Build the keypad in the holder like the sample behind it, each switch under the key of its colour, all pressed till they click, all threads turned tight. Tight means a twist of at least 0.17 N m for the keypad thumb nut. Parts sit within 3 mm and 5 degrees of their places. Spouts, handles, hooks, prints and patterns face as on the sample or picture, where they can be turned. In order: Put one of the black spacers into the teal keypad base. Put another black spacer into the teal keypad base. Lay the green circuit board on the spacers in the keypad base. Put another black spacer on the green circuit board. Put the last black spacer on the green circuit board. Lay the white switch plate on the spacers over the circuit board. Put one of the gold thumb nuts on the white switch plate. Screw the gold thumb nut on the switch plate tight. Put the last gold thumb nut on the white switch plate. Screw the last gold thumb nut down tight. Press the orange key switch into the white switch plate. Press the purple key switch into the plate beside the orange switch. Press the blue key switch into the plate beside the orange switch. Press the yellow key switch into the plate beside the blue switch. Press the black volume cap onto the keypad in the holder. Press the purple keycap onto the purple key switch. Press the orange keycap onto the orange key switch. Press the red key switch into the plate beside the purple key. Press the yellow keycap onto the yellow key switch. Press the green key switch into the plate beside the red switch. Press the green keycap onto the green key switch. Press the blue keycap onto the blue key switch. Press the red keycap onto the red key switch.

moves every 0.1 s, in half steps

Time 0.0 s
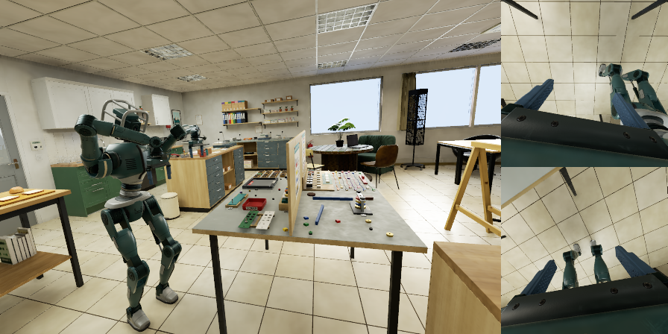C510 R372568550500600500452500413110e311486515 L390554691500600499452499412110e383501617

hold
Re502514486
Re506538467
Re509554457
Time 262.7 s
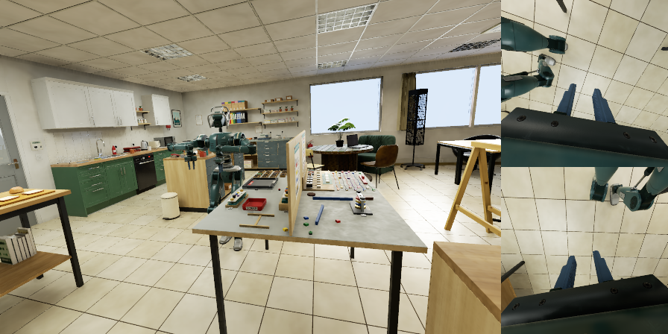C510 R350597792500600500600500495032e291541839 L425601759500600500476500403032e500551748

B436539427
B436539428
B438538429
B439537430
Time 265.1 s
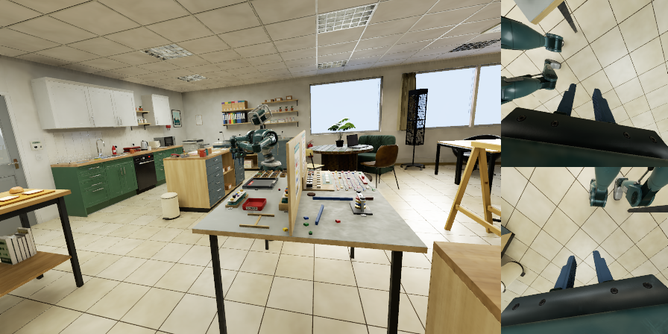C510 R445597911500600500563500422032e441541986 L470601832500600500412500453032e511551769

B496502496
hold
hold
hold
hold
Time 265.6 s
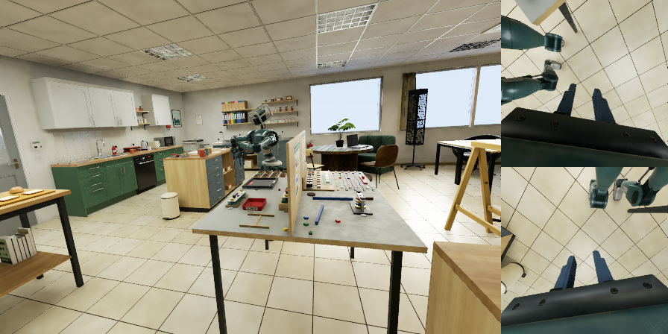C510 R446597911500600500563500422032e442541986 L471601833500600500411500454032e512551770

B498500498
B494500496
B489500494
B485501492
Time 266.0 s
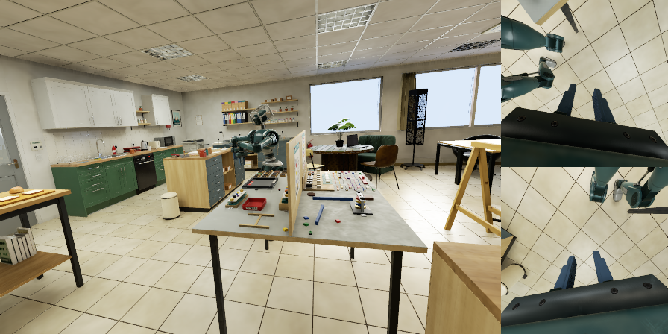C510 R449597914500600500562500421032e445541988 L473601835500600500411500455032e512551771

B481501489
B478501486
B474501483
B470501481
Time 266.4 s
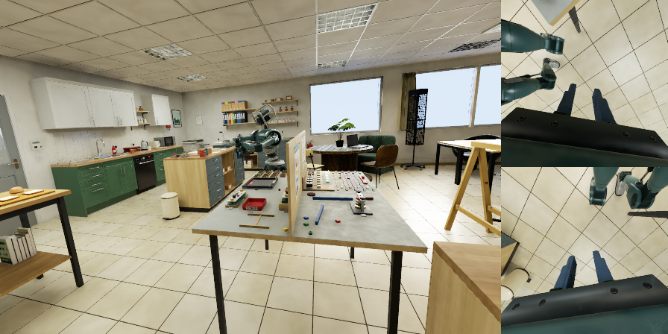C510 R459597921500600500558500419032e457541995 L479601841500600500409500459032e516551775

B466501479
B463501477
B459501474
B455502472
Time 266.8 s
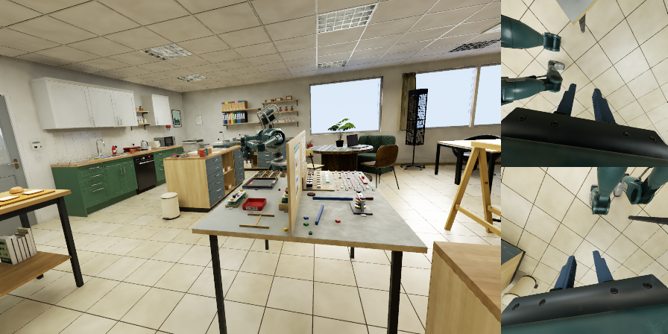C510 R473597931500600500553500415032e479541999 L489601850500600500407500464032e523551782

B452502470
B449503468
B447503466
B443503464
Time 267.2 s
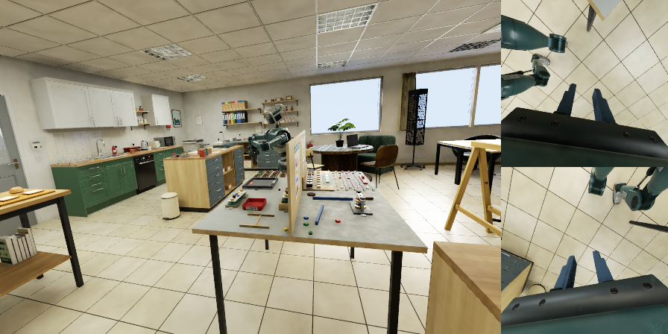C510 R500597946500600500544500410032e509541999 L507601864500600500403500474032e532551792

B440503463
B437503461
B435503459
B433503458
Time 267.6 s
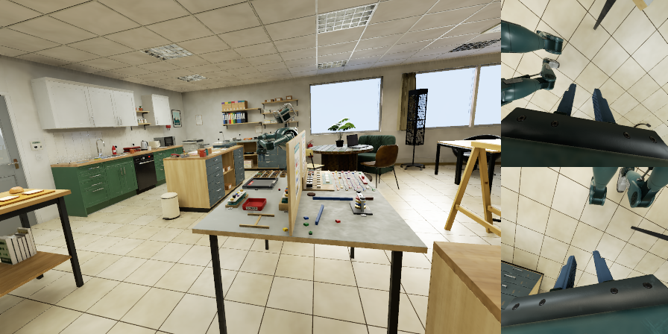C510 R528597957500600500535500406032e548541999 L526601875500600500401500484032e545551802

B432504457
B429504456
B426505454
B426504454
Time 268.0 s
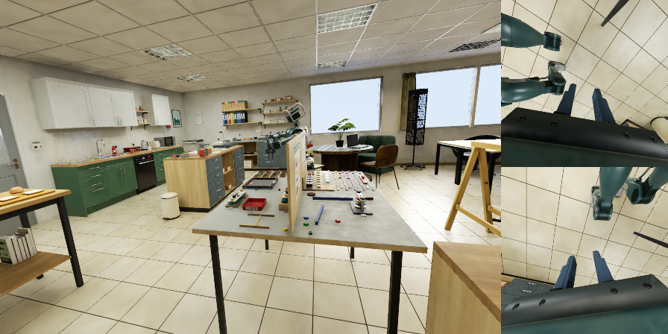C510 R569597969500600500521500402032e594541999 L556601888500600500400500499032e562551812

B425504453
B424504452
B423505451
B421505450
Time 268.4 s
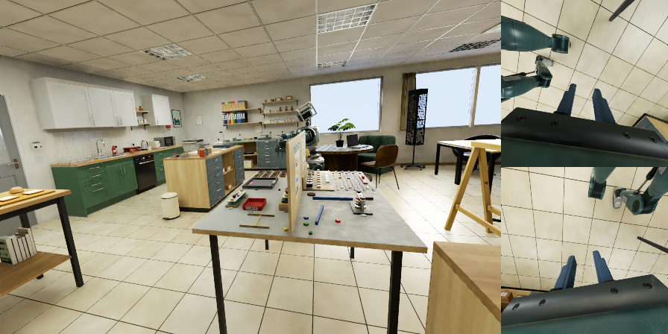C510 R610597975500600500507500400032e643541999 L585601896500600500401500513032e580551820

B421505451
B420505451
B421505451
B421505451
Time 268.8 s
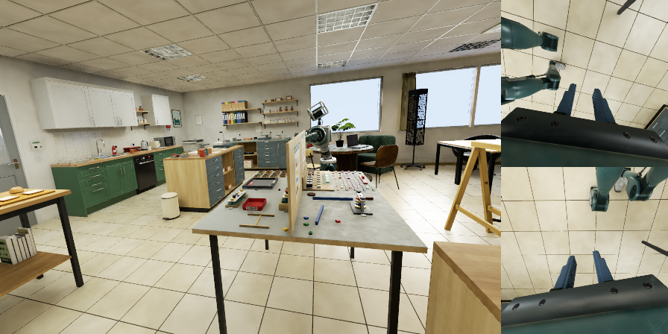C510 R653597974500600500492500400032e695541999 L617601900500600500404500527032e601551825

B422505451
B422505451
B424505452
B424504452
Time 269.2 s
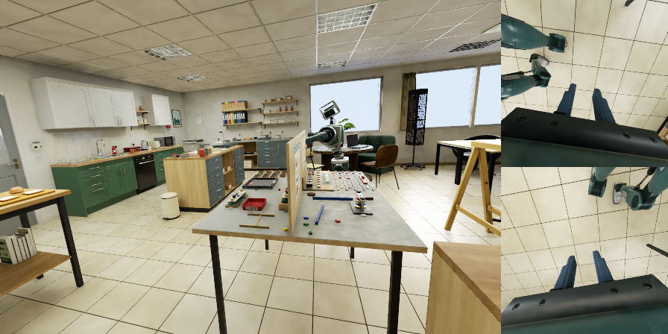C510 R694597968500600500478500402032e744541999 L648601899500600500408500540032e622551828

B426504453
B427504454
B428504455
B430504456
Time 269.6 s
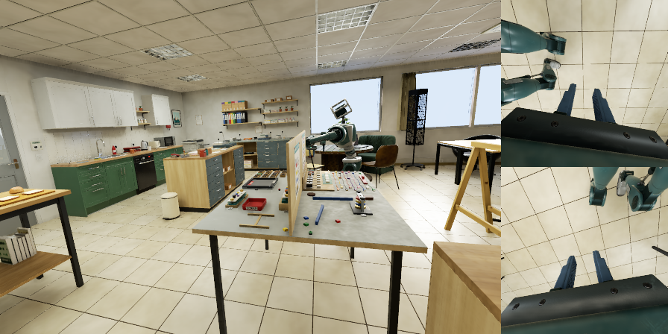C510 R732597957500600500465500406032e789541999 L677601895500600500415500552032e642551827

B432504457
B434504459
B436503460
B439503462
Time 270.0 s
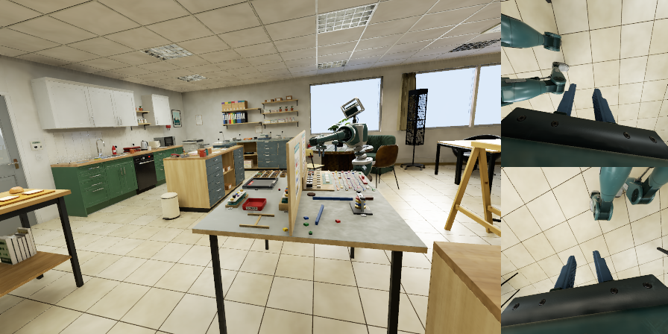C510 R760597944500600500456500410032e827541979 L699601888500600500421500561032e659551825

B442503464
B445503466
B448502467
B451502469
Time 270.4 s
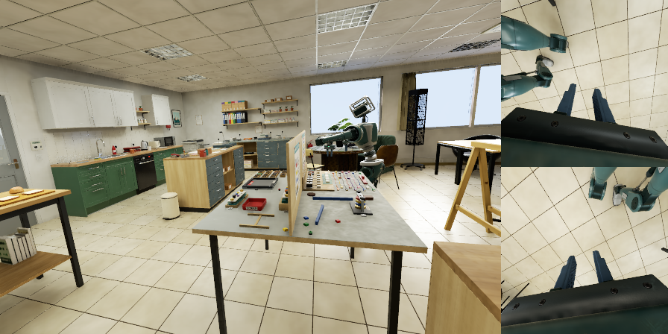C510 R789597928500600500446500416032e856541957 L722601879500600500428500570032e674551821

B454502471
B457502473
B460501475
B465501478
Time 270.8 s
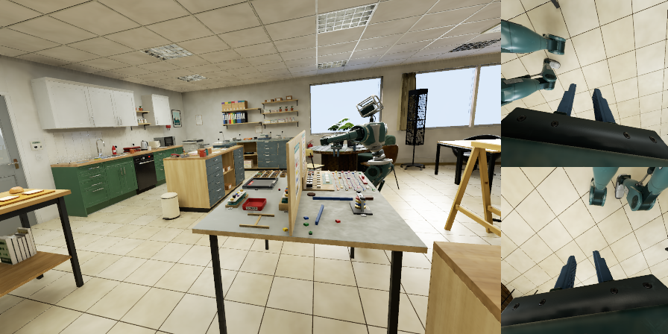C510 R808597914500600500440500420032e877541938 L738601871500600500434500575032e685551817

B469501481
B472501483
B476501485
B479501487
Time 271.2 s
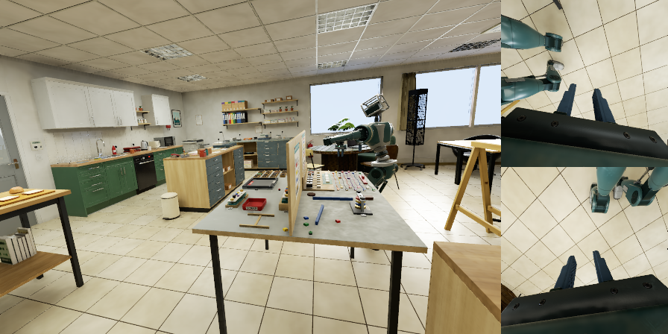C510 R818597906500600500436500423032e890541925 L746601866500600500437500578032e692551814

B484500490
B488500493
B492500495
hold
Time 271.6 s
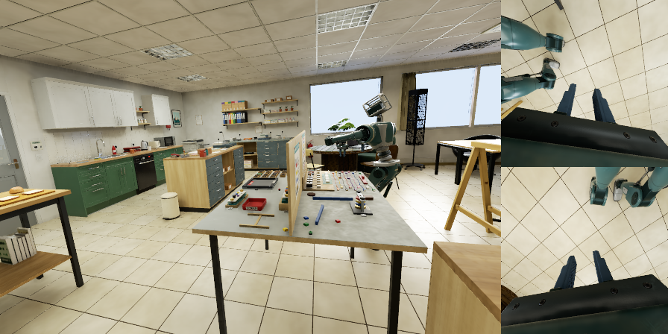C510 R823597902500600500434500425032e896541918 L750601863500600500439500579032e695551812

hold
hold
B499500499
B495502498
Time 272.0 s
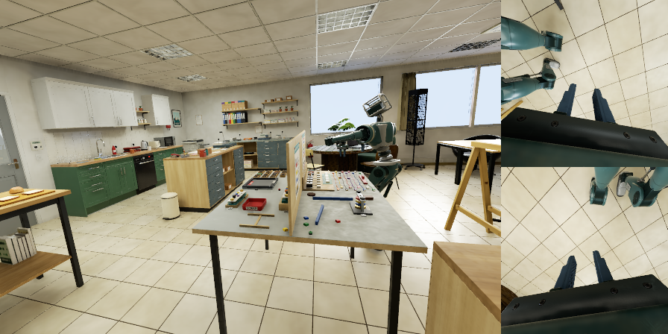C510 R823597902500600500434500425032e896541918 L750601863500600500439500579032e695551812

B489506495
B481510491
B474514487
B467518485
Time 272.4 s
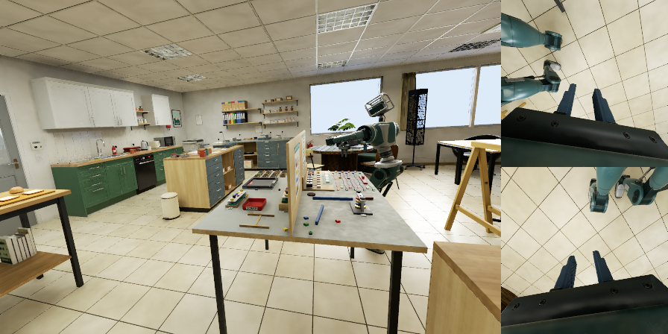C510 R827597892500600499432500427032e900541908 L753601856500600500441500581032e696551807

B461521482
B456524479
B452527476
B447530474
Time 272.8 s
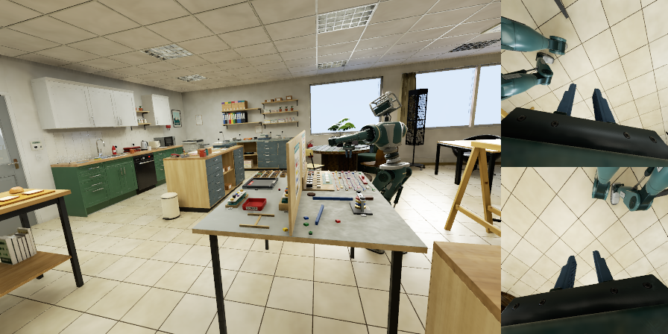C510 R834597870500600500427500431032e907541883 L758601838500600500447500585032e698551794

B443532473
B439534471
B438535470
B436536468
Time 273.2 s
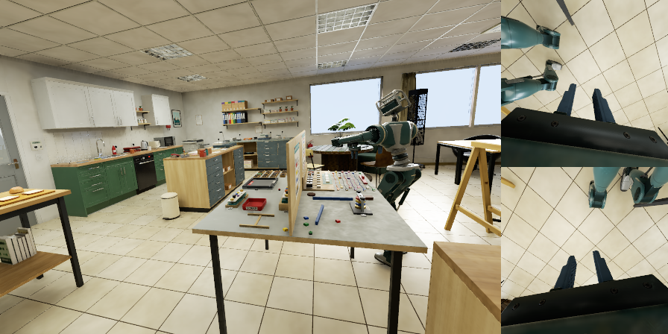C510 R841597839500600500422500438032e915541847 L763601814500600500454500589032e699551776

B436537468
B436536469
B436536469
B438535470
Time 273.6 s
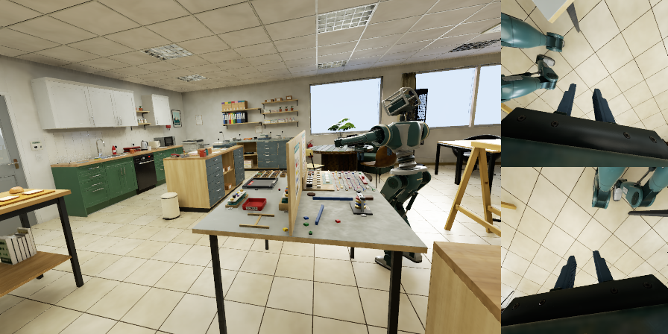C510 R846597806500600500416500445032e921541807 L766601789500600500462500593032e699551756

B441534471
B444531473
B448529475
B452527477
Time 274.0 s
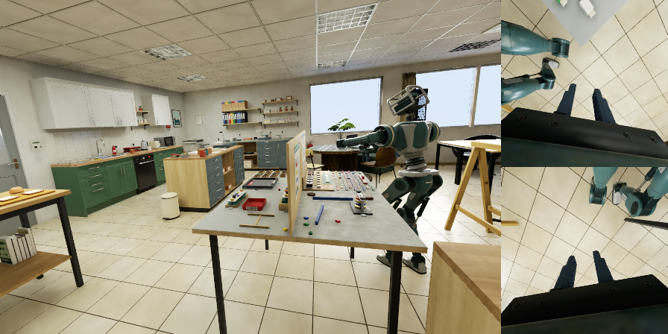C510 R848597778500600500412500452032e922541772 L766601767500600500470500595032e697551739

B457524479
B462520481
B469517485
B476513488
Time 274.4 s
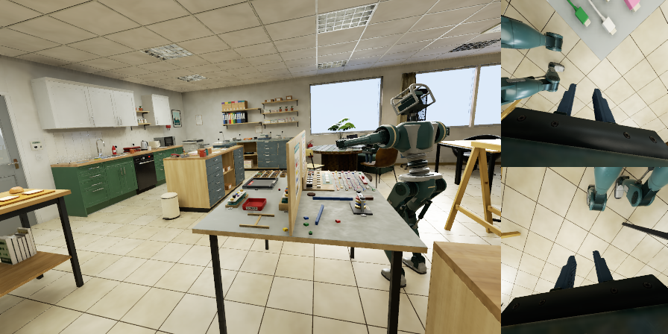C510 R848597759500600500410500456032e922541748 L766601752500600500475500597032e695551728

B482510492
B489506495
B496503500
B500504507
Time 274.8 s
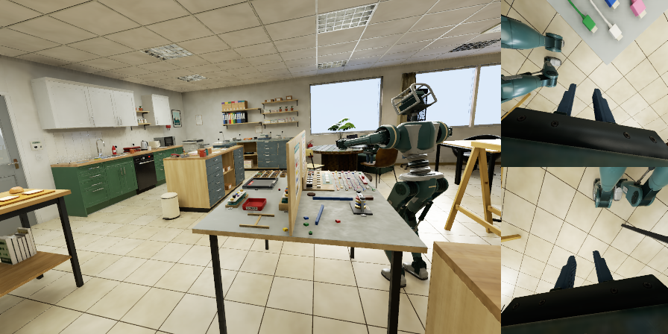C510 R847597755500600500410500457032e921541740 L765601749500600500475500597032e694551724

B500509518
B499517530
B499523542
B499529551
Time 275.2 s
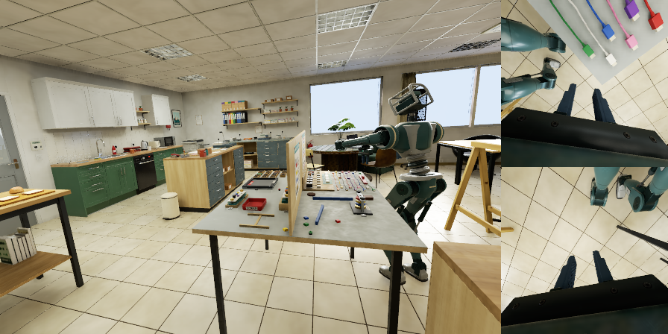C510 R831597757500600500414500449032e909541748 L750601743500600500466500594032e684551713

B498532557
B497535563
B497535565
B497536566
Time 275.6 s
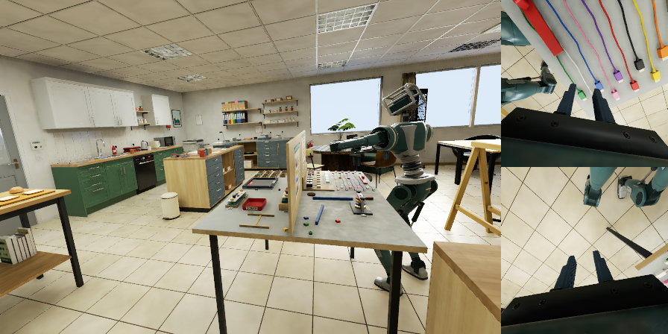C510 R801597755500600500425500434032e880541761 L724601727500600500450500586032e665551687

B498535563
B498533560
B498529553
B498524544
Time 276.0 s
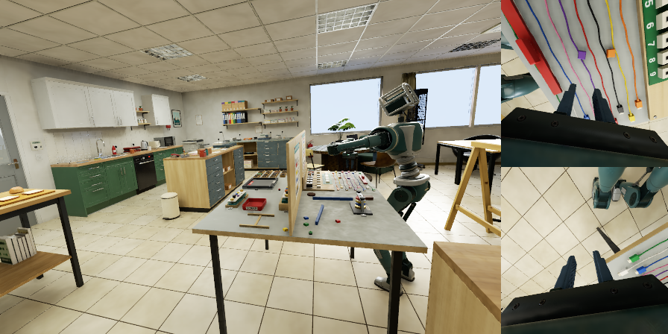C510 R776597750500600500436500423032e849541768 L704601710501600500437500578032e650551658

B499519534
B500512523
B500506511
hold
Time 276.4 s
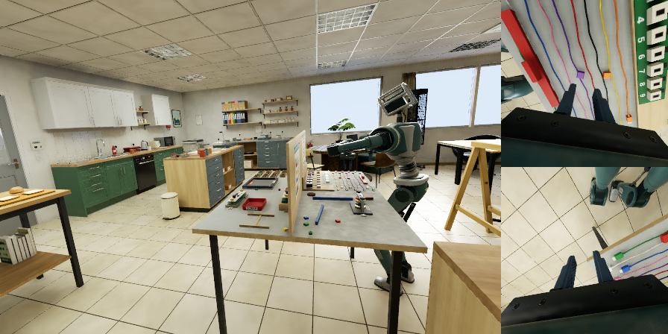C510 R765597746500600500442500419032e836541770 L696601701501600500432500573032e646551645

hold
hold
hold
L501522493
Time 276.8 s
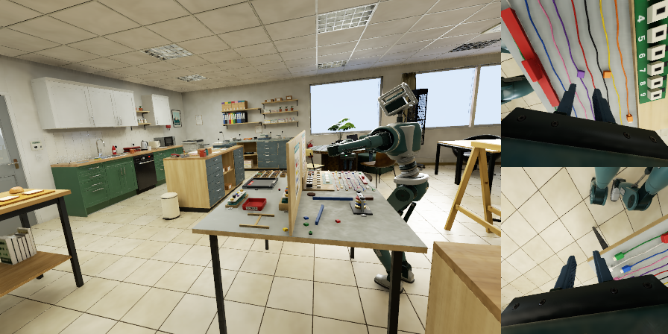C510 R765597746500600500441500419032e837541770 L696601702500600500432500573032e646551645

L504542487500498500500
L504552484
L502546486500498500500
L502530491
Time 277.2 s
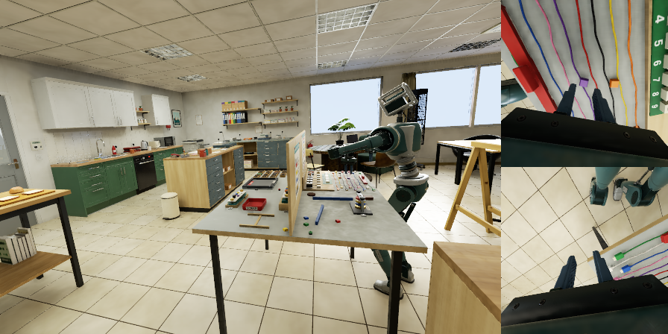C510 R765597746500600500441500419032e837541770 L697611699500600500431500572032e646556643

hold
hold
L500500500
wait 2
L500518500
L500536500500498500500
